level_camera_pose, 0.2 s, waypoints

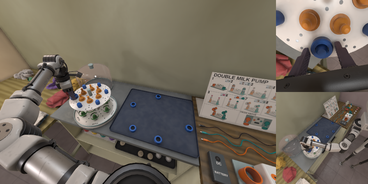R -411 443 470, 0 100 -1, 55 -1 -84, 54. Base. Camera 626, 0 66 75, 100 0 0
R397611367500600499555499416054 B500500500

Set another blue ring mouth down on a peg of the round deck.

R405595369500600500555500416054
